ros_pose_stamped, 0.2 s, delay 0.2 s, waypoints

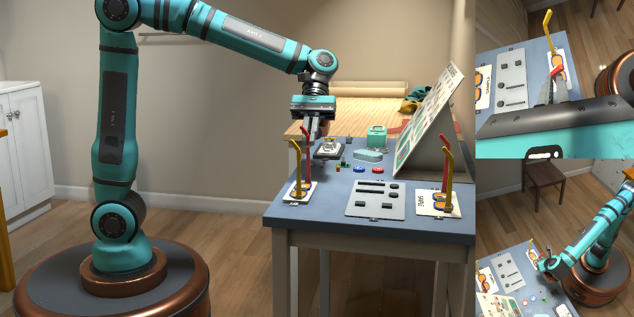R 582 223 119, 29 -64 -71, -91 -41 0, 8. Camera 1307 -836 432, -65 71 -27, 74 67 -3
pose: {position: {x: 0.5823, y: 0.2230, z: 0.1189}, orientation: {x: 0.777, y: -0.500, z: 0.322, w: 0.207}}
gripper: {position: 0.0080}

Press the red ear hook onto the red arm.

pose: {position: {x: 0.5821, y: 0.2202, z: 0.1009}, orientation: {x: 0.778, y: -0.502, z: 0.319, w: 0.205}}
gripper: {position: 0.0000}
